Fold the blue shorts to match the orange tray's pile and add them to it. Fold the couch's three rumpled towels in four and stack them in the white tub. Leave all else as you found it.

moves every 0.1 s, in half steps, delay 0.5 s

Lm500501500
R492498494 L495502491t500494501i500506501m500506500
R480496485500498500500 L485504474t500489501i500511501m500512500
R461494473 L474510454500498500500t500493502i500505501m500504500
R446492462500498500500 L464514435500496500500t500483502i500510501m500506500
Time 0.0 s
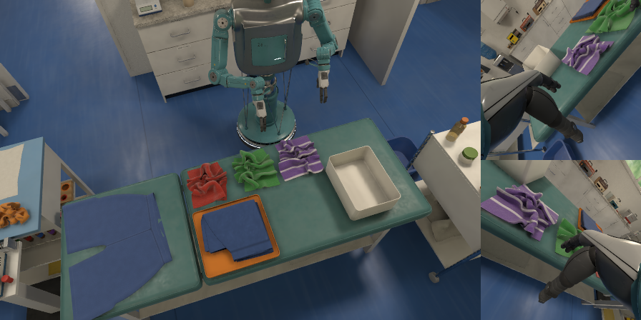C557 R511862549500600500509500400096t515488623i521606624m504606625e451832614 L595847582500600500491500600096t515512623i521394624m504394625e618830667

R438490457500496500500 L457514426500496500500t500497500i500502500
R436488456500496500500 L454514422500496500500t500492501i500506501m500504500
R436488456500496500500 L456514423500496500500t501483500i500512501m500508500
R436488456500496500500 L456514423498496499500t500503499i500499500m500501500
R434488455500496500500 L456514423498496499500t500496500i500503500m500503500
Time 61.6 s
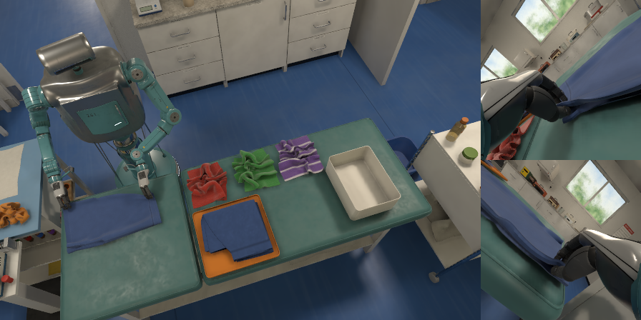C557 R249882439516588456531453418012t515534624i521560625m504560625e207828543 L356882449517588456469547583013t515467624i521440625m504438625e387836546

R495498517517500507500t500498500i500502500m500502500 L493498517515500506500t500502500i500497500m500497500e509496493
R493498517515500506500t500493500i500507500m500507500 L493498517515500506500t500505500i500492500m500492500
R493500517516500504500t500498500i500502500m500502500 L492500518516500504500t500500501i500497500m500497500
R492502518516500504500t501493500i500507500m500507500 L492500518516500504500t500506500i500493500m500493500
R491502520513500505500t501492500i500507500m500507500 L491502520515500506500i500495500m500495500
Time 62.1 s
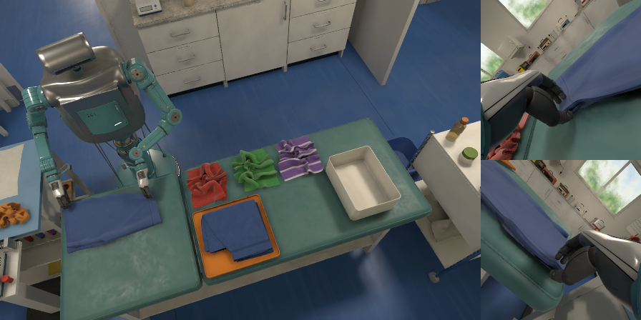C557 R248882442511595471534469411026t515526624i521567625m504568625e204826541 L355882452511595471466531589031t515477624i521431625m504431625e388835545

R491502520511500505500 L491502520511500505500
R492502518507500503500 L493502521509500504500
R492502518506500502500 L494504519507500503500
R493502521506500502500 L492504518506500502500
R493502521 L491500520
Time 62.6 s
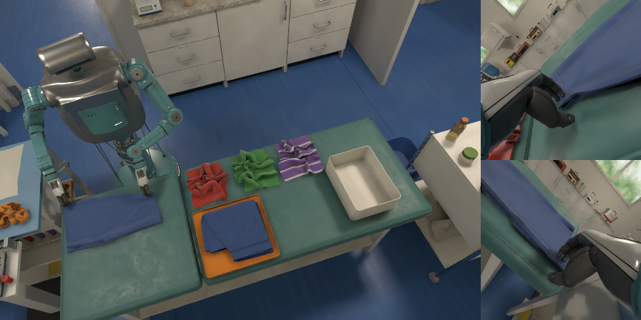C557 R246882448506599486535485408041t515519624i521575625m504575625e201824540 L353882457506599486465515592046t515484625i521423625m504423625e389835544

R491498520 L491496522
R491488520 L493488521
R492478518 L494480519
R495468513 L495468511
R499464508 L498464506e507494494
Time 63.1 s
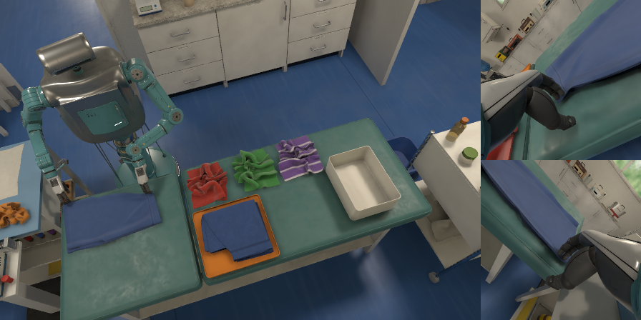C557 R244883453503600492535491407051t515514624i521580625m504580625e199823542 L351883463503600492465508593052t515487624i521420625m504420625e389835545

R499476502 L499476502e508494492
R500492500
hold
hold
hold
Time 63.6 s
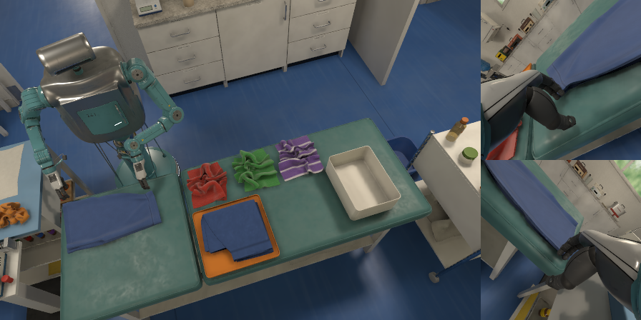C557 R242878458503600492535491407051t515514624i521580625m504580625e197818546 L349878467503600493465508593052t515487624i521420625m504420625e390836548

R512484496502502501500t500498500i500502500m500502500 L505484493502502501500t500502500i500498500m500498500
R525466493506502502500t500493500i500508500m500507500 L510468487504504502500t500508500i500492500m500492500
R541446489507502503500 L519450480507508503500t500509500i500491500m500491500
R554438486509504504500i500505500 L524442473509510504500
R562452487509506504500 L526456474508512501500
R565474490506506500500 L525474476506516502500
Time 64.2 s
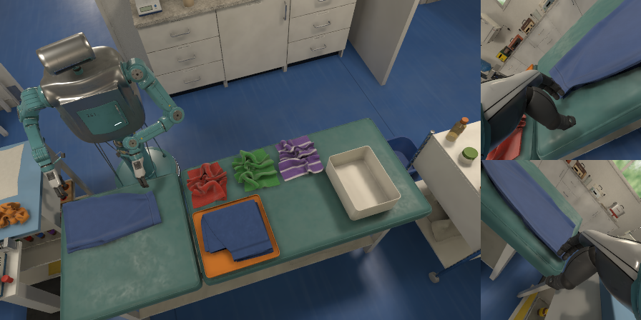C557 R242875458503600492535491407051t515514624i521580625m504580625e196817546 L349875468503600493465508593052t515487624i521420625m504420625e391835547

R568488494502506501500 L526488479502518501500
R570496494500508500500 L526494479497520501500
R572500493498508499500 L526498480497522501500
R574500494498508499500 L527498481497522501500
R576500495498508499500 L527498481497522501500
